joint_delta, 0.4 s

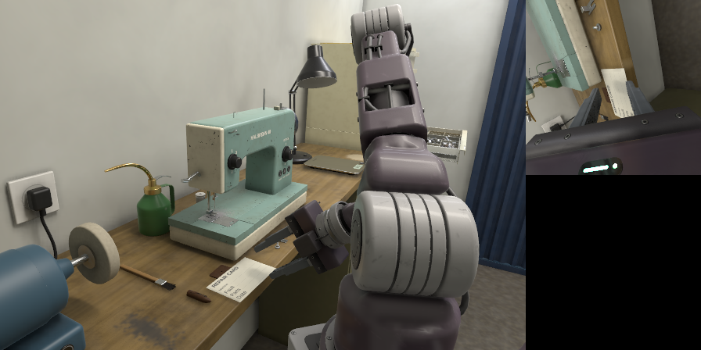R joints 22 53 -16 135 107 64 -92, 456 9 40, 57 51 -64, -49 -41 -77, 46. Camera -117 195 406, 91 -27 -31, -27 -96 3

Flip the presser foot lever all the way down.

R496476499504489490520500
